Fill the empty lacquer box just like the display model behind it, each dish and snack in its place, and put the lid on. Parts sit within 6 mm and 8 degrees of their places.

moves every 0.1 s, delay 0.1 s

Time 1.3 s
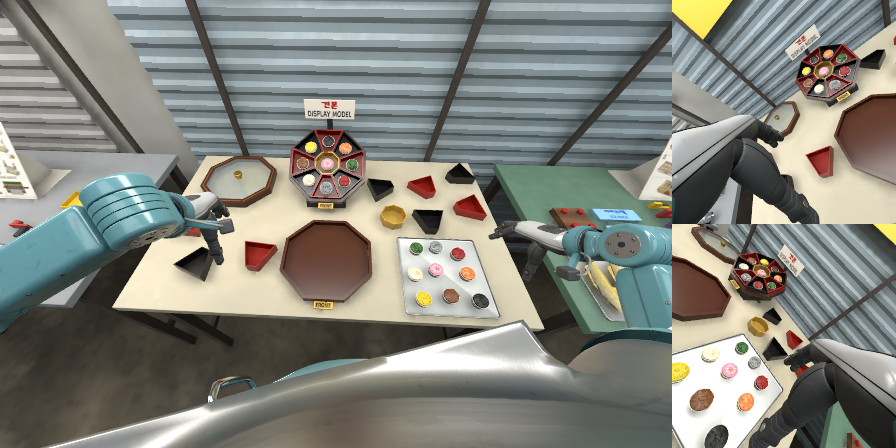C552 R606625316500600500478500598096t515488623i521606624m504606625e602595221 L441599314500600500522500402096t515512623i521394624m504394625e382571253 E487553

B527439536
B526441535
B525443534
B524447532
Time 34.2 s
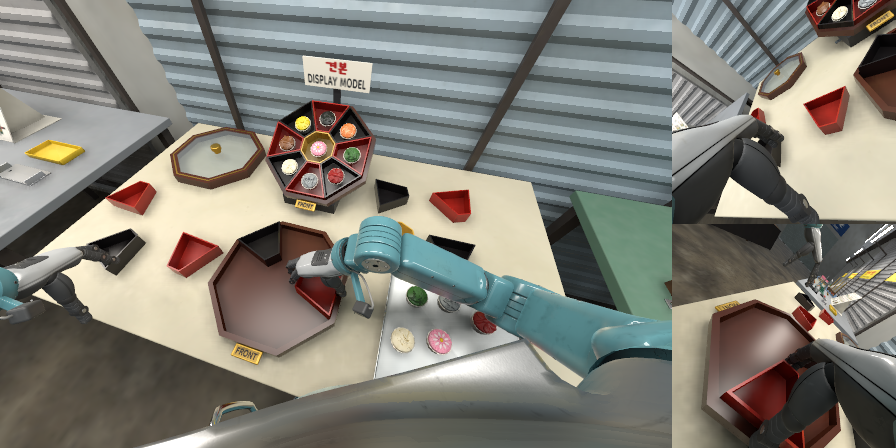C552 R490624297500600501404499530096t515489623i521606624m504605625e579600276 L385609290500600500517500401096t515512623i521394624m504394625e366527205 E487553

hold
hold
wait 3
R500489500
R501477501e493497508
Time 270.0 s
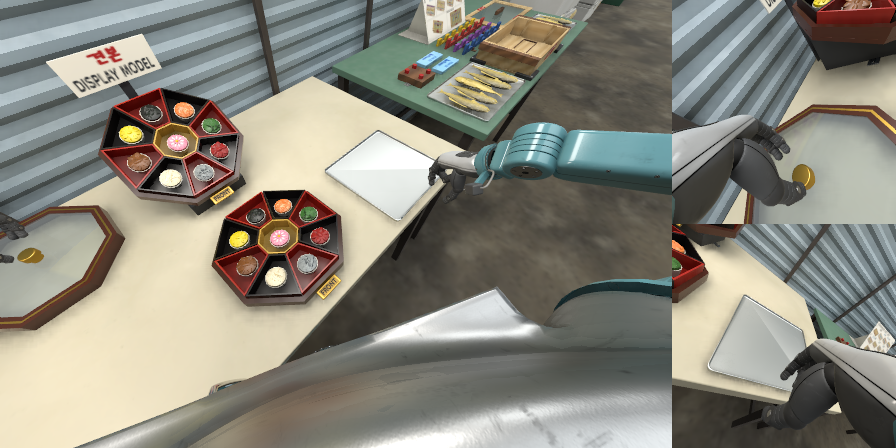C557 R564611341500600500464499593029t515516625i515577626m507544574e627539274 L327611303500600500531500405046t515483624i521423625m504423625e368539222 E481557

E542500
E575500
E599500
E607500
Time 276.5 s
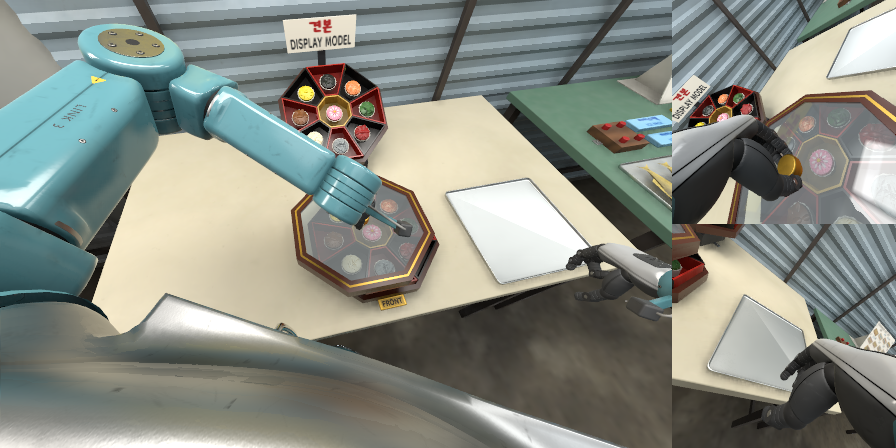C557 R618611283500600501524499597029t515516625i515577626m507544574e631539192 L517605317500600499471499404025t515474624i521433626m504435625e442537320 E517557

L514499501
L507499501
hold
L501499500
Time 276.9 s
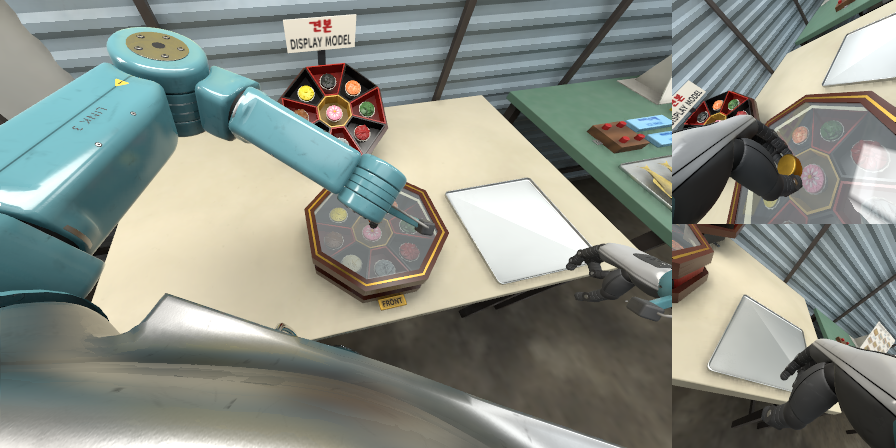C557 R618611283500600501524499597029t515516625i515577626m507544574e631539192 L522605318500600499471499404025t515474624i521433626m504435625e449538320 E517557

hold
L500498500
hold
hold
L500499500
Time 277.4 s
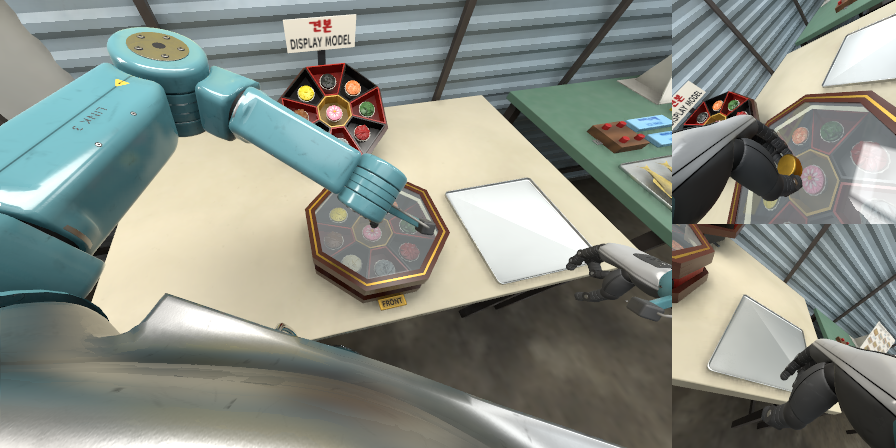C557 R618611283500600501524499597029t515516625i515577626m507544574e631539192 L522605318500600500471500404025t515474624i521433626m504435625e449538320 E517557

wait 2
L500500500
L501501500501499500500
L501501499
L500502499501499501500
L500502499
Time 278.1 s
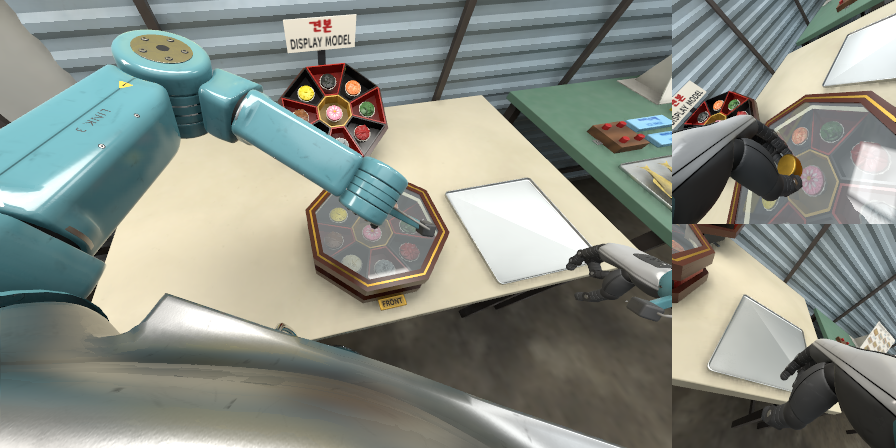C557 R618611283500600501524499597029t515516625i515577626m507544574e631539192 L523606318500600500472500404025t515474624i521433626m504435625e450538320 E517557

L500501500501499500500
L500503500
L500505500
L500505500
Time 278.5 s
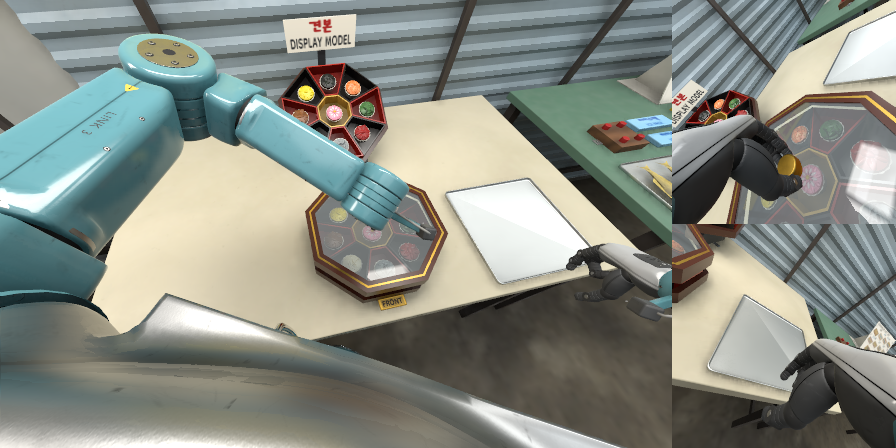C557 R618611283500600501524499597029t515516625i515577626m507544574e631539192 L523608318500600502473501404025t515474624i521433626m504435625e451539319 E517557

L500504500
L500503500
L500501500
hold
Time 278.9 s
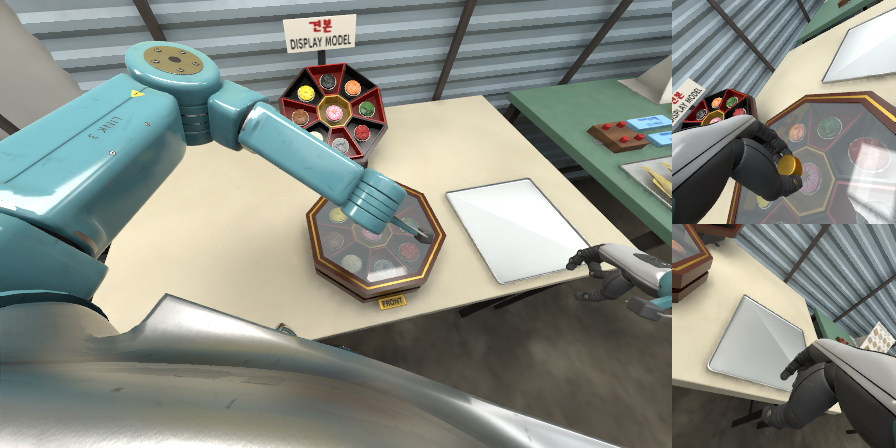C557 R618611283500600501524499597029t515516625i515577626m507544574e631539192 L523610318500600502473501404025t515474624i521433626m504435625e451541319 E517557

hold
hold
L500502500
L500505500
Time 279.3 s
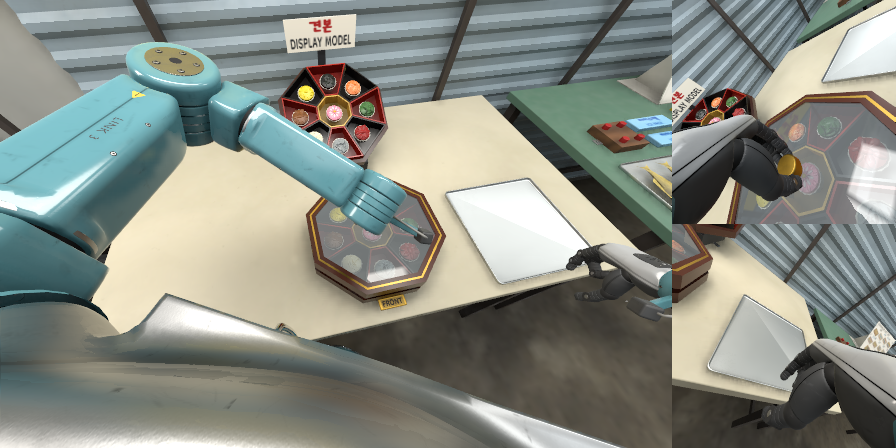C557 R618611283500600501524499597029t515516625i515577626m507544574e631539192 L523610318500600502473501404025t515474624i521433626m504435625e451541319 E517557

L500506499
L500504499
L500502500
L500501500
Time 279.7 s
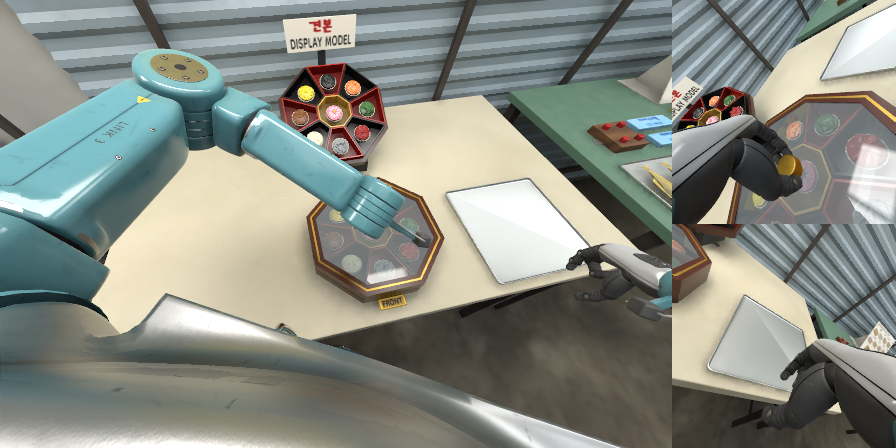C557 R618611283500600501524499597029t515516625i515577626m507544574e631539192 L523613317500600502473501404025t515474624i521433626m504435625e451543319 E517557

L500500500
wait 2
L500501500t501487497i500509498m501504499
Lt500499500i500501500m500501500
Lt500501500i500499500m500499500
Lt500501500i500498500m500498500
Lt500501500i500498500m500498500
Lt500502500i500497500m500497500
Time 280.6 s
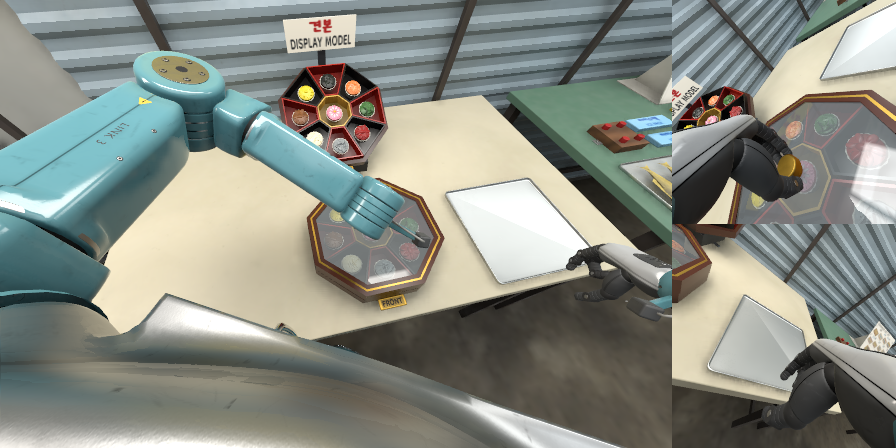C557 R618611283500600501524499597029t515516625i515577626m507544574e631539192 L523613318500600502473501404030t515477625i521431626m504432625e451543319 E517557

L500500500t500507500i500494500m500492500
Lt500506500m500493500
Lt500503500
hold
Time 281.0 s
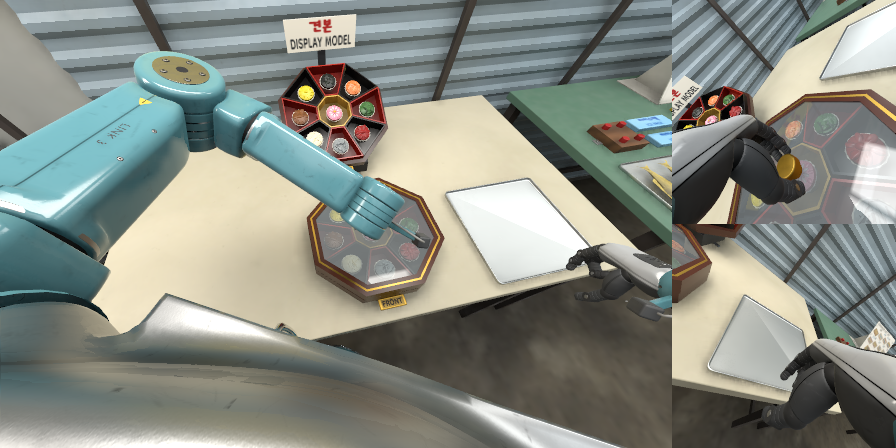C557 R618611283500600501524499597029t515516625i515577626m507544574e631539192 L523613318500600502473501404042t515482625i521425626m504425625e451543319 E517557

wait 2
L500494500t500504500i500496500m501496500e500493501
L500484500t500510500i500490500m501490500e499487501
L497476500t500515500i500486500m500486500e493483502
L490470502t500515500i500486500m500486500e486481502
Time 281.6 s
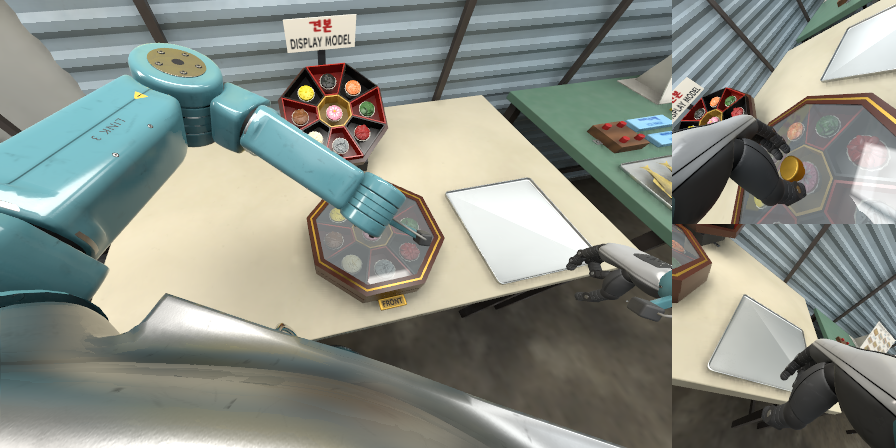C557 R618611283500600501524499597029t515516625i515577626m507544574e631539192 L523610318500600502473501404051t515486625i521420626m504420625e451541319 E517557

L477474506e473482502
L461484509499501500500m500495500e456486500
L450492511e445491496
L447495512499501500500e439493491
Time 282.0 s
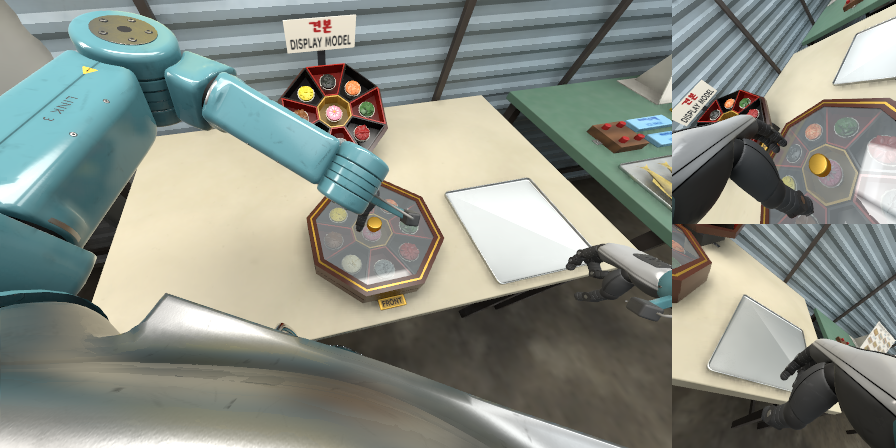C557 R618611283500600501524499597029t515516625i515577626m507544574e631539192 L513600320500600501472501404079t515501625i521407626m504406625e439534320 E516557

L447495512e439495485
L447496512500501501500e438495480
L447495512500501500500e439498472
L448495512499501500500e440500466
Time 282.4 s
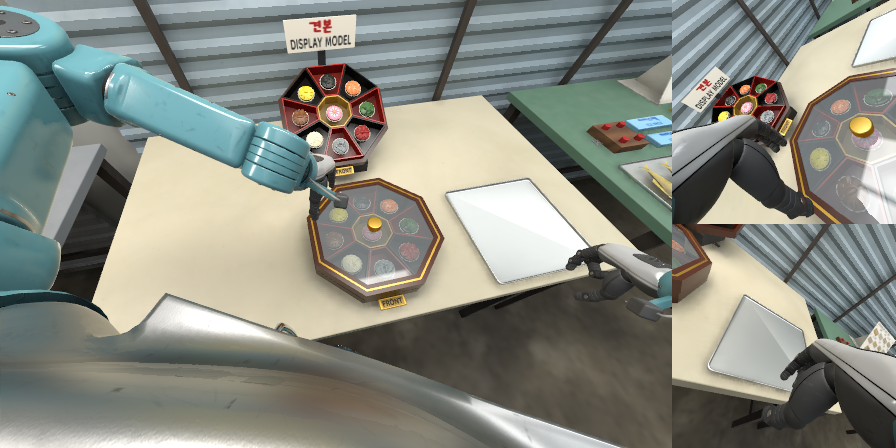C557 R618611283500600501524499597029t515516625i515577626m507544574e631539192 L490598325500600501471501404080t515501625i521406626m504406626e412531314 E517557

L453496511e451500466
L464498508500501501500e465501472
L478498506
L491499502
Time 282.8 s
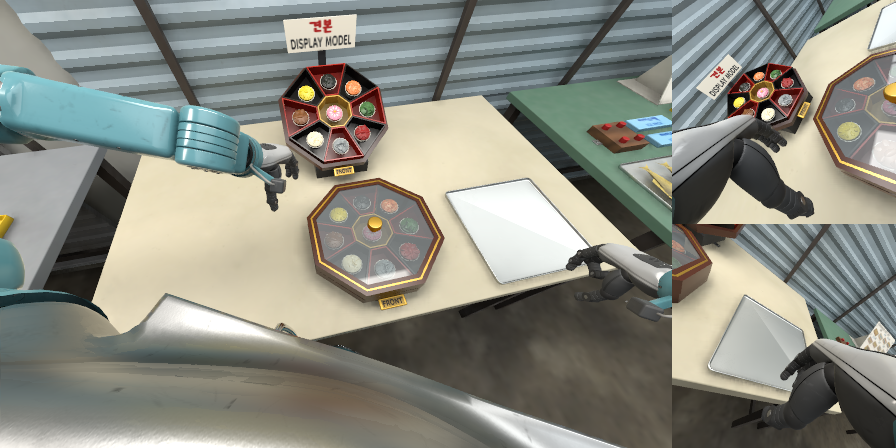C557 R618611283500600501524499597029t515516625i515577626m507544574e631539192 L472596329500600500470500405080t515501625i521406626m504406626e391531300 E517557

L498499501
hold
hold
hold
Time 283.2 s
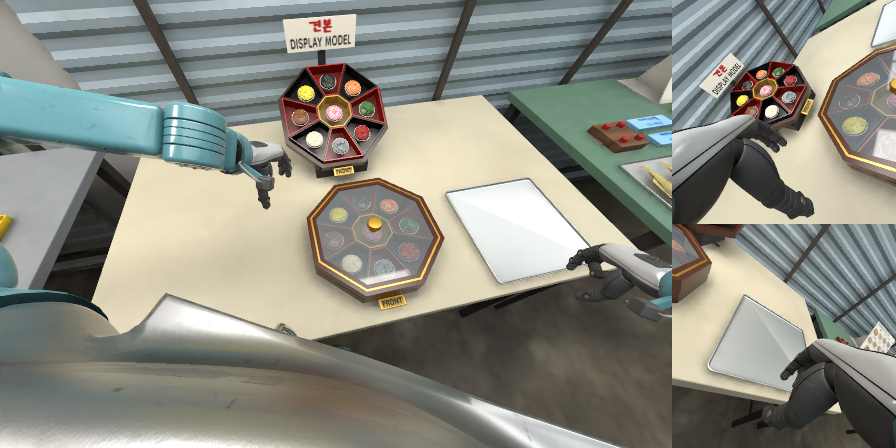C557 R618611283500600501524499597029t515516625i515577626m507544574e631539192 L468596330500600501469501405080t515501625i521406626m504406626e389531298 E517557

hold
hold
hold
hold
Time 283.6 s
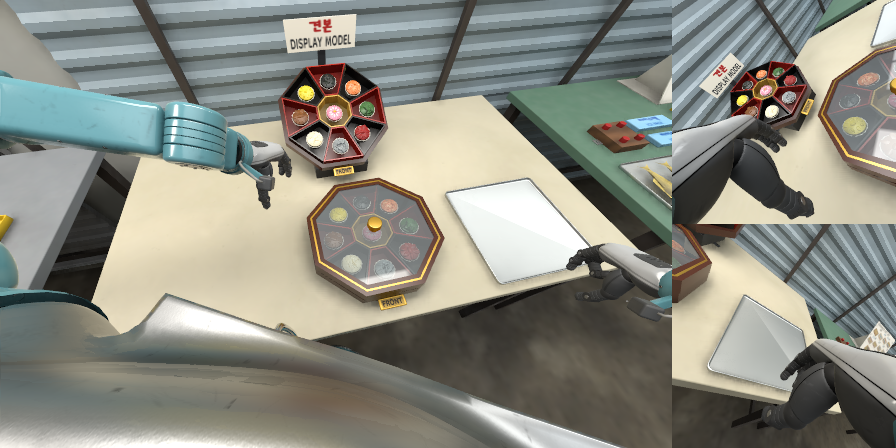C557 R618611283500600501524499597029t515516625i515577626m507544574e631539192 L468596330499600501469501405080t515501625i521406626m504406626e389531298 E517557

hold
hold
hold
hold
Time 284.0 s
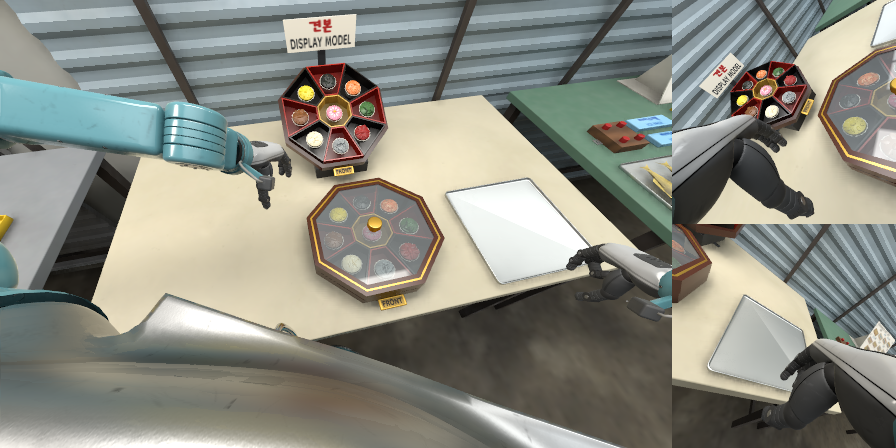C557 R618611283500600501524499597029t515516625i515577626m507544574e631539192 L468596330499600501469501405080t515501625i521406626m504406626e389531298 E517557

done
